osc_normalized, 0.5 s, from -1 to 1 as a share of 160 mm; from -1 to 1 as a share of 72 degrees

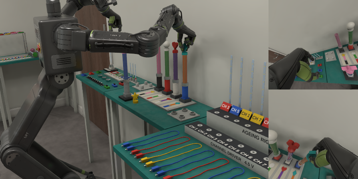R 629 -128 1043, 0 15 -99, 100 5 1, 0, tips 16 36 123, 17 57 125, 7 45 63, -10 43 56, -22 42 51. L 376 206 1118, 0 0 -100, -87 -50 0, 28, tips 15 -17 125, 15 -77 126, 6 -44 74, -10 -40 66, -21 -39 60. Base. Camera -183 -1518 1352, 34 89 -31, 93 -37 -6

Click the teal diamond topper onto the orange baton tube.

[-0.004, 0.004, -0.106, 0.017, 0.001, -0.004, 1.00, -0.011, -0.001, 0.003, 0.000, 0.000, 0.000, 0.000, 0.000, 0.000, 0.000, 0.000, 0.000, 0.000, 0.000, 0.000, -0.008, 0.001, 0.003, 0.000, 0.000, 0.000, 0.40, 0.000, 0.000, 0.000, 0.000, 0.000, 0.000, 0.000, 0.000, 0.000, 0.000, 0.000, 0.000, 0.000, 0.000, 0.000, 0.000, 0.000, 0.000]
